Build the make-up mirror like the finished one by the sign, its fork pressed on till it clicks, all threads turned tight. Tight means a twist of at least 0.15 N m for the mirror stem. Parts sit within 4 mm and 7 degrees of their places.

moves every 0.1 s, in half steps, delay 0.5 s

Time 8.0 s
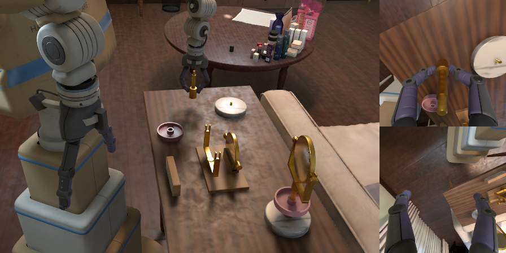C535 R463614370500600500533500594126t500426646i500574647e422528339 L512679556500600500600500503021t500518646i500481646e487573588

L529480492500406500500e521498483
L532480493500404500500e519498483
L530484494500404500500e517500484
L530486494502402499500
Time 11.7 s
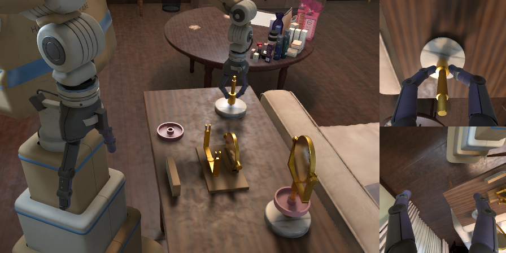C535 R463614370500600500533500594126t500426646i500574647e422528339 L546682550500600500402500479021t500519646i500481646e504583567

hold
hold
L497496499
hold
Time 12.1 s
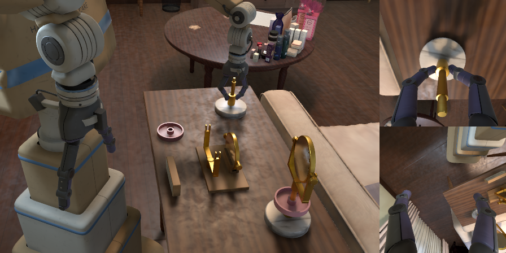C535 R463614370500600500533500594126t500426646i500574647e422528339 L546683550500600500402500479021t500518646i500481646e504584567

L497496499500504500500t500475488i500535482
L498498501500518500500t500474487i500536480
L498498501500540500500i500537480
L497498499501572497500
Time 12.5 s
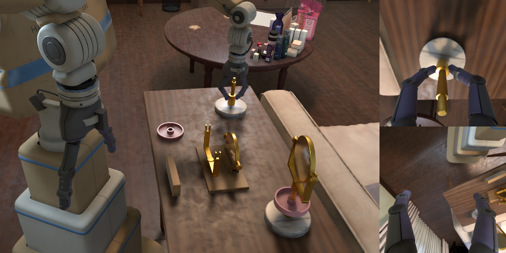C535 R463614370500600500533500594126t500426646i500574647e422528339 L546683550500600500402500479021t500518646i500481646e504584567

L497498499501598497500
L498498501500606500500
L498498501501612502500
L497500499500614500500
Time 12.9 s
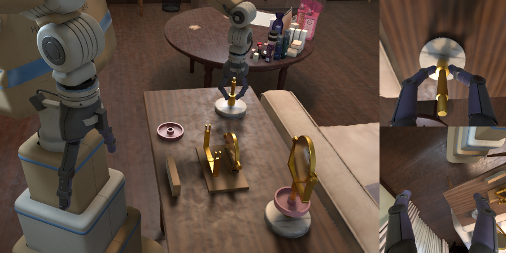C535 R463614370500600500533500594126t500426646i500574647e422528339 L546683550500600500400500492021t500518646i500481646e504584566

L497500499500612500500
L497498499500610500500
L497498499500612500500
L497498499500612500500
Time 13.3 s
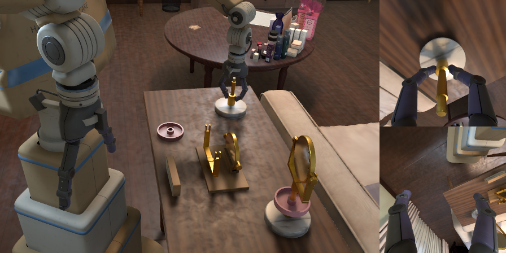C535 R463614370500600500533500594126t500426646i500574647e422528339 L546683550500600500427500568021t500518646i500481646e505582566

L497500499502612499500
L497498499502612499500
L497498499500610500500
L497498499500612500500
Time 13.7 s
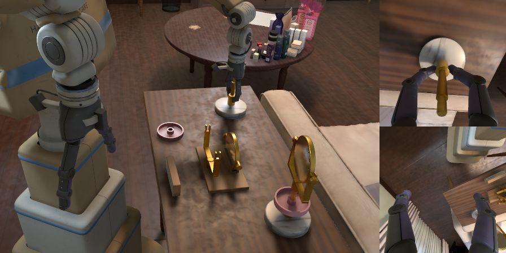C535 R463614370500600500533500594126t500426646i500574647e422528339 L546683551500600500497500600021t500518646i500481646e505579566

L497498499500612500500
L497500499500612500500
L497498499500612500500
L497498499502612499500
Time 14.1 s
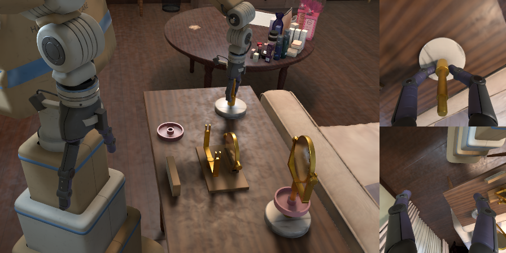C535 R463614370500600500533500594126t500426646i500574647e422528339 L546683551500600500569500572021t500518645i500481646e507577565

L497498499502612499500
L497498499500612500500
L497500499500610500500
L497498499500610500500
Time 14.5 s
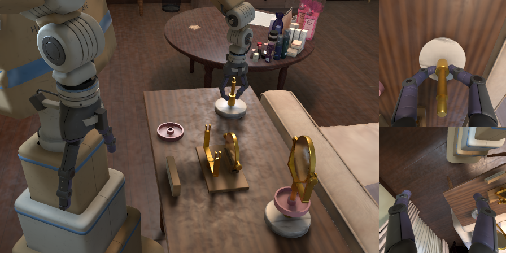C535 R463614370500600500533500594126t500426646i500574647e422528339 L546683551500600500599500511021t500518645i500481646e508575563

L496498500500610500500
L496500502500610500500
L496498502499606498500
L498498501499596498500
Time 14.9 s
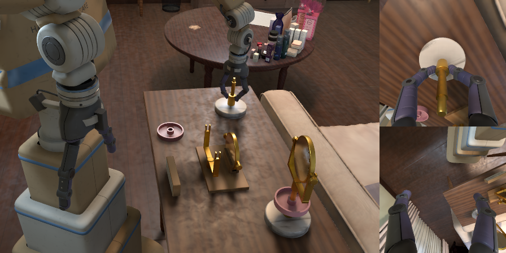C535 R463614370500600500533500594126t500426646i500574647e422528339 L547684550500600500577500436021t500518645i500481646e509572561

L498500501500574500500
L498498501500544500500
hold
hold
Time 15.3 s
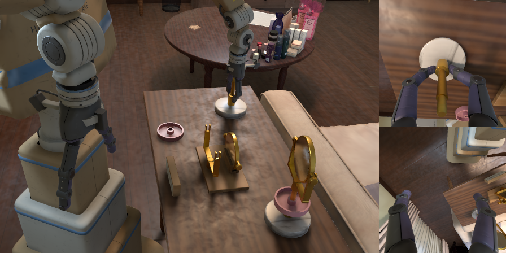C535 R463614370500600500533500594126t500426646i500574647e422528339 L546684550500600500510500400021t500518645i500481646e511569559

L498496501500496500500t500476489i500534483
L498498501500484500500t500489496i500516494e497512503
L498500501500446500500t500501500i500500501e488530518
L498498501500406500500t500503500i500498500e481544527
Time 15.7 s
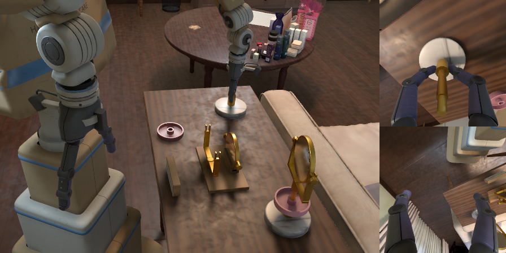C535 R463614370500600500533500594126t500426646i500574647e422528339 L546684550500600500475500403021t500518645i500481646e511570559

L496498502500384500500t500504500i500496500
L496496502500376500500t500506500i500495499
L498494501500380500500t500506500i500496500
L497494499500380500500t500504500
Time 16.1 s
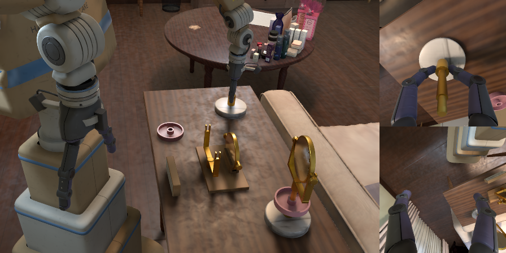C535 R463614370500600500533500594126t500426646i500574647e422528339 L546684550500600500499500400024t500519646i500479647e509572561

L497496497500380500500
L497496499500380500500
L496496502500380500500
L496496500500382500500
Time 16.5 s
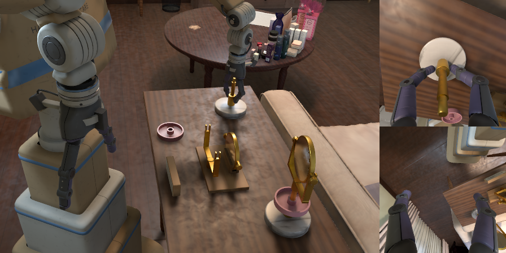C535 R463614370500600500533500594126t500426646i500574647e421528339 L546684551500600500568500426034t500525646i500475646e506577565

L497496499500382500500
L497498499500378500500
L497498499500382500500
L497496499500378500500
